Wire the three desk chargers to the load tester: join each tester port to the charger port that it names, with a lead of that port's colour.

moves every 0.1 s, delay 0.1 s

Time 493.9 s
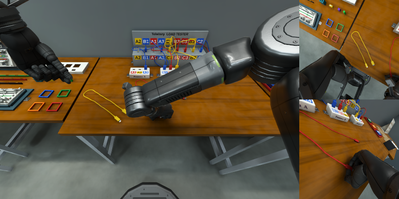C550 R512609316500600500580500560002t518534606i518559607m506543574r490540566l478539559e560523295 L439554317564571470564429470011t515472624i515435625m506456574r490460566l478461559e382521259 E500536

Rt501508496m500500497r500500497l501501497
R501496498t501509496i502491496m500500497r500500497l501500497
R501491499m500500497l501500498
R501484500m500500497r500500497l500500498
R500478500m500500497r500500497l500500498
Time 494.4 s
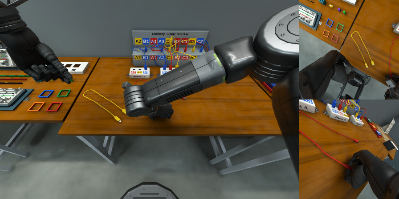C550 R512607315500600500580500560001t518534606i520558607m507543569r490540561l479539555e560522294 L439554317564571470564429470011t515472624i515435625m506456574r490460566l478461559e382521259 E500536

R499468500501499502500
R497461502502498503500m500500497r500501497l500501498 L503499499
R494461506506495507500 L510499500
R489468509509492511500e516484490 L520499500
R486474511511490514500i501491495m500501498r500501499l500501499e519487491 L532499502
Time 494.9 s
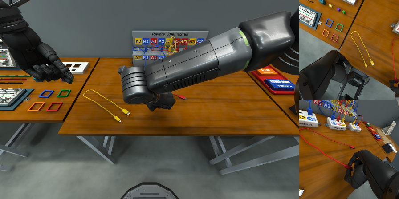C550 R510592317494600505577502563001t518534606i520558607m507543565r490541557l479540552e565515291 L441554317564571470564429470011t515472624i515435625m506456574r490460566l478461559e382520260 E500536

R486477512511489514500 L540499503
R486477513511489514500 L546498503
R486478513511489514500m500501499r499501499l500501500 L548499503500500499500
R486478513512490514500 L548499504e527488521
R485478513512490515500 L546500506
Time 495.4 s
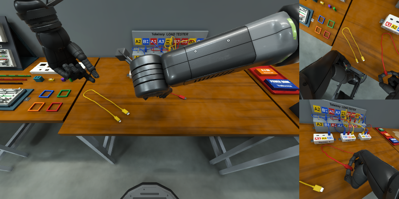C550 R502581325470593519564505577002t518534606i520558607m507545563r490542556l478542551e573511288 L460554318564571470564429470011t515472624i515435625m506456574r490460566l478461559e390516268 E500536

R486479512511490514500 L541501508
R486479512511489514500 L537504510
R486479512511489514500 L531506514
R487480512511490513500e517509499 L525508515
R489484510509492511500e511506499 L518507514
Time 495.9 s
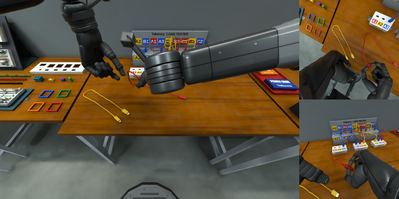C550 R493571331446579528549503587002t518534606i520558607m507545562r490542556l478542551e582514286 L478557323564571470564429470011t515472624i515435625m506456574r490460566l478461559e403513277 E500536

R492488507507494508500e508506500 L513505511
R495492504504497505500 L508502506
R498496501502499503500
hold
L500499499
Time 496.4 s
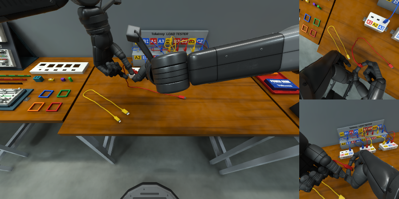C550 R490566334436571530543500591002t518534606i520558607m507545562r490542556l478542551e585516286 L483559327564570470564429470011t515472624i515435625m506456574r490460566l478461559e409514281 E500536

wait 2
Rt501508497i500491496r500501500 L505501505501498500500t500498500i500502500
Rt501507497i500492496 L509503510501496500500t501493499i501506499m500500498r500500499l501500499
L511505513501495500500t500498500i500502500m500500499r500499500l501500500
Rt501507497i501493496 L511505512m500500501r500500501
L509504510501498500500m500500501r500500501l500500501e512500506
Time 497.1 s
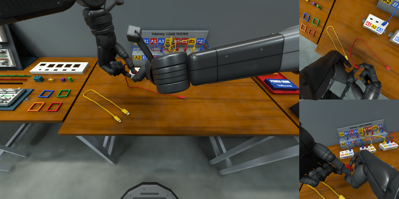C550 R490566334436571530543500590003t518534606i518558608m507545562r490543556l478542551e586516286 L485560331566571473565429472004t516467624i516439625m506456573r490460566l479461559e412514283 E500536

L508502508i500499500
Rt500506497i501494497 L505500505t500501500
hold
hold
Lt500497500i500502500
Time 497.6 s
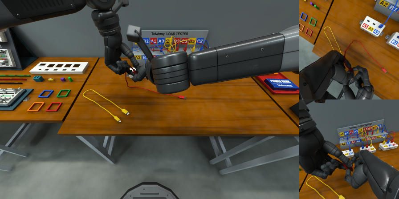C550 R490566334436571530543500590003t518534606i518558608m507545562r490543556l478542551e585516286 L488561335566571475565429473007t515469624i515437625m506456574r490460566l479461560e416514285 E500536

Lt500495500i500504500
Lt500495500i500504500
Lt500495500i501505500
Lt500495500i501505500
Lt500496500i501505500
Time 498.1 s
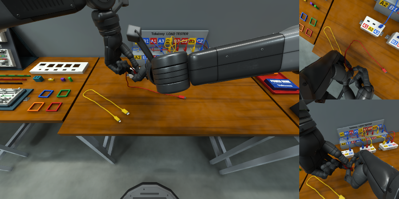C550 R490566334436571530543500590003t518534606i518558608m507545562r490543556l478542551e586516286 L488561335566571475565429473001t515464624i516441625m506456574r490460566l479461560e416514285 E500536

Lt500497499i500504499
Lt500491497i501509497m500500498r500500498l500500498
Lt501486495i502514495m500500497r500500497l501500497
Lt501486495i502514495m500500497
Rt500504498i501495497 Lm500500497r500500497l501499497
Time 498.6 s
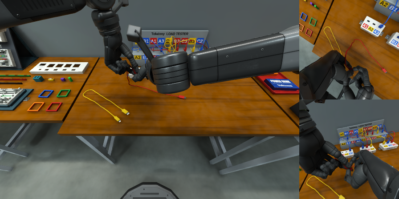C550 R490566334436571530543500590003t518534606i518558608m507545562r490543556l478542551e586516286 L488561335566571475565429473000t515462624i516443626m506456573r490460565l479461558e416514285 E500536

Rt500501499i500498499 Lm500500497r500500497
Rt500499500i500501500 Lm500500497r500500497l500500498
Lm500500497r500500497l500500498
Rt500498500i500502500
Rt500497500i500503500 Lm500500497r500499497l500499498
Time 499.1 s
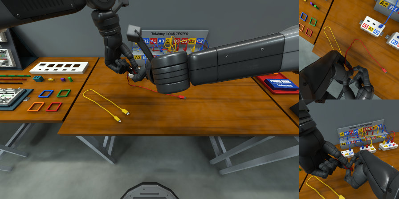C550 R490566334436571530543500590004t518533606i518559608m507545562r490543556l478542551e586516286 L488561335566571475565429473000t515462624i516443626m506456568r490460561l479461555e416514285 E500536

Rt500493501i499507500m500499502r500499501l500499501
Rt499493501i499508500m500499506r500498504l500500503
Rt499496500r500499503l500499504 Lm500500497r499499498l500499498
Rm500500506r500499507l501498506
R501498498m500500506r500499505
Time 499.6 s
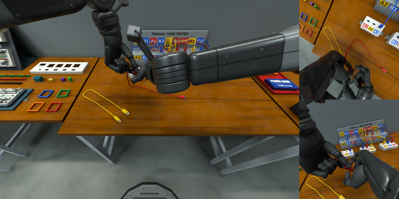C550 R490566334436571530543500590015t517525607i517567608m507544567r490541559l478541554e586516286 L488561335566571475565429473000t515462624i516443626m506456565r490459557l479459552e416514285 E500536

R506495496r500499505l500500502 Lm500499499r500498499
R511493494m500500504r500500502l500500502
R517494492r500500502
R519497490
R518501491e516501492
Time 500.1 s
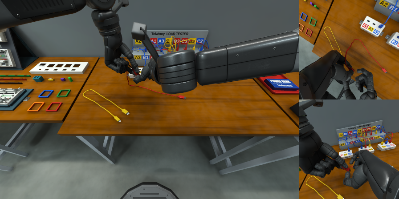C550 R493565333436571530543500590016t517526607i517568608m507544574r490540565l478540559e589516284 L488561335566571475565429473000t515462624i516443626m507455563r490457556l478459551e416514285 E500536

R514503492 L500499499
R508503495
hold
R501500499
hold
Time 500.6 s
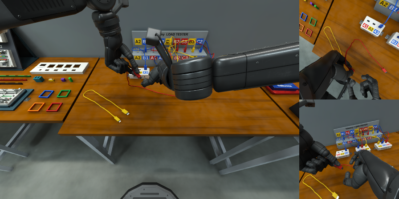C550 R499566330436571530543500590016t517526607i517568608m507544574r490540566l478540559e595517282 L488562335566571475565429473000t515462624i516443626m507455563r490457556l478459551e416514285 E500536

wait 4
R499499499 L499499499
hold
hold
hold
R508504501499499496500t500501500i500499500
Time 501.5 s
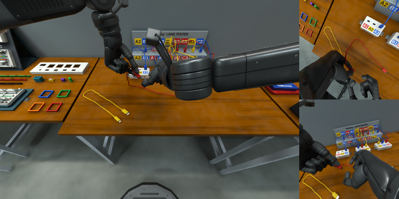C550 R499566330436571530543500590016t517526607i517568608m507544574r490540566l478540559e595517282 L488562335566571475565429473000t515462624i516443626m507455563r490457556l478459551e415514285 E500536

R517510504497498491500
R528516508495497486500
R534520510493497483500e512497491
R538523512493497482500e510498492
R539524512493497481500e506498494
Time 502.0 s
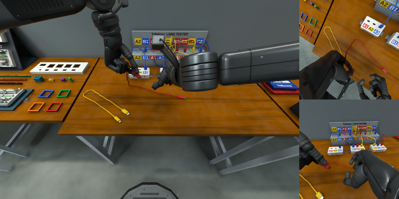C550 R510574333449583522539499592014t517526606i517567608m507544574r490540566l478540559e598516279 L488562335566571475565429473000t515462624i516443626m507455563r490457556l478459551e415514285 E500536

R539525512493497480500
R539526511493497479500
R538527512493497480500
R537528511493497481500
R533528510493497483500e496503505
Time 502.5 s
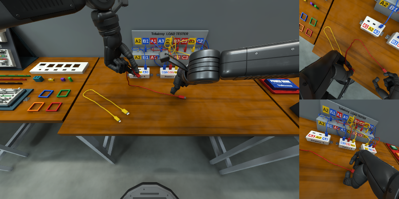C550 R530587338478597509534499594014t517526606i517567608m507544574r490540566l478540559e601517278 L488561335566571475565429473000t515462624i516443626m507455563r490457556l478459551e415514285 E500536

R530527509494497484500
R523522507496498487500
R517517504497499490500e499512507
R510509502e502513505
R505504501e504512503
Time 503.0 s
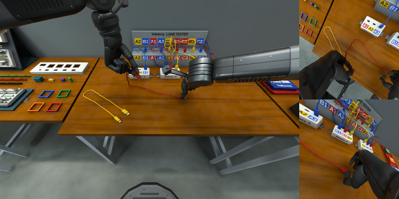C550 R543598342499600500530500595014t517526606i517567608m507544574r490540566l478540559e599519280 L488562335566571475565429473000t515462624i516443626m507455563r490457556l478459551e415514285 E500536

Re503506501
hold
hold
hold
R500508499500500499500
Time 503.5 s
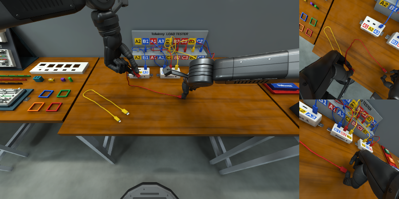C550 R543599342500600500530500595014t517526606i517567608m507544574r490540566l478540559e601522281 L488561335566571475565429473000t515462624i516443626m507455563r490457556l478459551e415514285 E500536

R500516499500501499500
R500520498
R500517499500501500500
R500514499
R500512499
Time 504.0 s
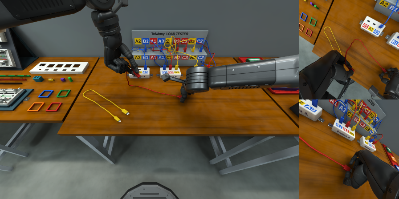C550 R543606342500600500531500595014t517526606i517567608m507544574r490540566l478540559e600526283 L488561335566571475565429473000t515462624i516443626m507455563r490457556l478459551e415514285 E500536

R500507499
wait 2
Rt500502500i500498500
Rt500504500i500495500
hold
Rt500504500i500496501
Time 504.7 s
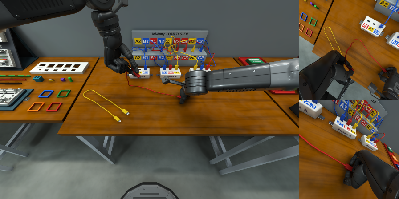C550 R544609342500600500531500595012t517528606i517565607m507544574r490540566l478540559e600528284 L488562335566571475565429473000t515462624i516443626m507455563r490457556l478459551e415514285 E500536

Ri500496501
Ri500496500
Ri500495500
Rt501501499i501498499m500500499r500500499
Rt501505497i501495497m500500497r500500497l501500498
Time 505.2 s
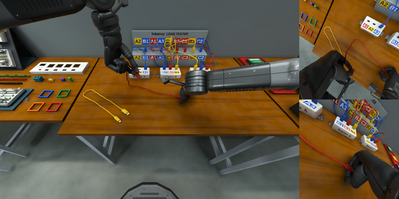C550 R544609342500600500531500595006t517531607i518560608m507544574r490540566l478540559e600528284 L488562335566571475565429473000t515462624i516443626m507455563r490457556l478459551e415514285 E500536

Rt501509495i501492495
R500499498i501492496m500500497r500500497l501501497
R500496498t501509496i502490496m500500497r500500497e497495500
R500491499m500500497l501500498
R499483499m500500497r500500497l500500498
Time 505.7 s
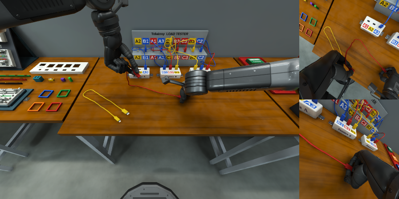C550 R544609342500600500531500595005t518532606i518560607m507544570r490540562l479540556e600527283 L488561335566571475565429473000t515462624i516443626m507455563r490457556l478459551e415514285 E500536

R499475499m500500497l500500498 L499498498500501501500
R498466498501501502500 L499495498502503503500
R496457497502501504500m500500497r500501497l500501498 L498491499505507505500
R490452493503501509500e509483485 L497487499508511508500
R483450490505502514500m500500497l500501498e512485483 L496486498510513509500
